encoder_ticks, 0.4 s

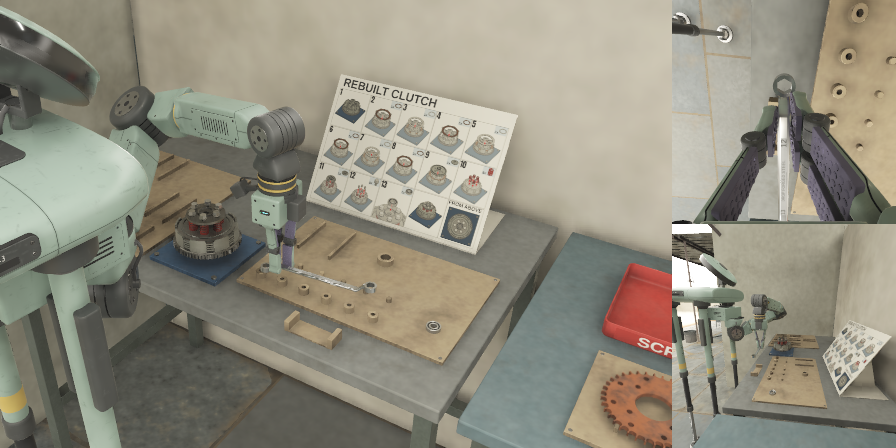R joints -40 110 58 129 54 100 160, 480 -158 123, 0 0 -100, 98 21 0, 10. Torso joints 584. Base. Camera -301 -855 856, 68 50 -53, 61 -79 3
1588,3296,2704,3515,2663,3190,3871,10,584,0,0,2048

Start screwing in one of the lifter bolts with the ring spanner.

1525,3346,2696,3475,2625,3182,3616,0,584,0,0,2048
